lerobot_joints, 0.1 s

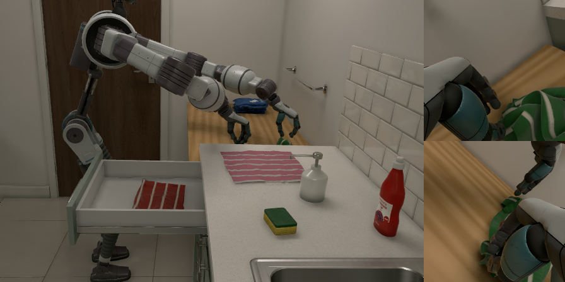R joints 93 65 -104 118 27 -49 74, 643 -275 858, 6 1 -100, 99 11 7, 0, tips 23 50 150, 29 70 153, 6 71 153. L joints 91 -8 -85 43 45 -51 45, 905 -268 885, 4 -2 -100, -95 30 -4, 26, tips 21 -35 153, 30 -81 155, 6 -81 154. Torso joints 508. Base. Camera 31 -2035 1503, 25 91 -33, 97 -25 5
{"right_j1.pos": 92.7, "right_j2.pos": 65.5, "right_j3.pos": -103.7, "right_j4.pos": 117.7, "right_j5.pos": 27.3, "right_j6.pos": -48.6, "right_j7.pos": 73.8, "right_grip.pos": 0, "right_thumb_x.pos": 22.7, "right_thumb_y.pos": 49.6, "right_thumb_z.pos": 150.4, "right_index_x.pos": 29.4, "right_index_y.pos": 69.5, "right_index_z.pos": 152.6, "right_middle_x.pos": 5.9, "right_middle_y.pos": 70.6, "right_middle_z.pos": 152.7, "left_j1.pos": 90.8, "left_j2.pos": -8.1, "left_j3.pos": -84.7, "left_j4.pos": 42.7, "left_j5.pos": 45.2, "left_j6.pos": -50.9, "left_j7.pos": 45.1, "left_grip.pos": 22, "left_thumb_x.pos": 21.4, "left_thumb_y.pos": -34.9, "left_thumb_z.pos": 152.9, "left_index_x.pos": 29.6, "left_index_y.pos": -81.0, "left_index_z.pos": 154.8, "left_middle_x.pos": 5.6, "left_middle_y.pos": -81.0, "left_middle_z.pos": 154.1, "t1.pos": 508.3, "forward.pos": 0.0, "left.pos": 0.0, "turn_left.pos": 0.0}

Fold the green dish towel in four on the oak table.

{"right_j1.pos": 92.7, "right_j2.pos": 65.5, "right_j3.pos": -103.7, "right_j4.pos": 117.7, "right_j5.pos": 27.3, "right_j6.pos": -48.6, "right_j7.pos": 73.8, "right_grip.pos": 0, "right_thumb_x.pos": 22.7, "right_thumb_y.pos": 52.4, "right_thumb_z.pos": 149.5, "right_index_x.pos": 29.4, "right_index_y.pos": 67.2, "right_index_z.pos": 151.7, "right_middle_x.pos": 5.8, "right_middle_y.pos": 70.5, "right_middle_z.pos": 152.7, "left_j1.pos": 89.9, "left_j2.pos": -8.7, "left_j3.pos": -84.7, "left_j4.pos": 41.1, "left_j5.pos": 44.8, "left_j6.pos": -49.7, "left_j7.pos": 44.6, "left_grip.pos": 22, "left_thumb_x.pos": 21.5, "left_thumb_y.pos": -35.0, "left_thumb_z.pos": 152.8, "left_index_x.pos": 29.6, "left_index_y.pos": -80.7, "left_index_z.pos": 154.6, "left_middle_x.pos": 5.6, "left_middle_y.pos": -81.0, "left_middle_z.pos": 154.2, "t1.pos": 508.3, "forward.pos": 0.0, "left.pos": 0.0, "turn_left.pos": 0.0}
